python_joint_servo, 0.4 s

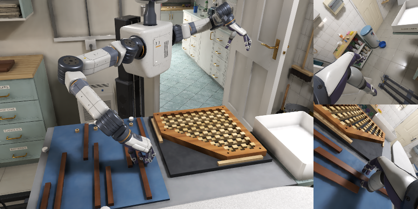R joints 60 93 -77 81 132 -59 -77, 427 -566 36, 0 0 -100, 67 75 0, 24, tips 15 28 124, 23 67 126, 6 66 125, -10 41 66, -21 39 60. L joints 105 71 -73 129 77 -100 70, 451 299 279, 1 0 -100, -96 -30 0, 96, tips 15 12 123, 21 -106 124, 4 -106 125, -13 -107 122, -28 -104 102. Torso joints 677. Base. Camera 921 -1163 700, -51 72 -48, 81 58 1
right.servo_j([1.047, 1.625, -1.346, 1.407, 2.307, -1.036, -1.343])
right.gripper.move(0.024)
right.move_thumb(0.015, 0.028, 0.124)
right.move_index(0.023, 0.067, 0.126)
right.move_middle(0.006, 0.066, 0.125)
right.move_ring(-0.010, 0.041, 0.066)
right.move_little(-0.021, 0.039, 0.060)
left.servo_j([1.827, 1.237, -1.279, 2.248, 1.340, -1.746, 1.225])
left.gripper.move(0.096)
left.move_thumb(0.015, 0.012, 0.123)
left.move_index(0.021, -0.106, 0.124)
left.move_middle(0.004, -0.106, 0.125)
left.move_ring(-0.013, -0.107, 0.122)
left.move_little(-0.028, -0.104, 0.102)
torso.move(0.677)
base.move(0.000, 0.000, 0.000)

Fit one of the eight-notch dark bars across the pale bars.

right.servo_j([1.031, 1.617, -1.362, 1.399, 2.324, -1.011, -1.368])
right.gripper.move(0.015)
right.move_thumb(0.015, 0.031, 0.124)
right.move_index(0.023, 0.060, 0.125)
right.move_middle(0.006, 0.062, 0.125)
right.move_little(-0.021, 0.039, 0.059)
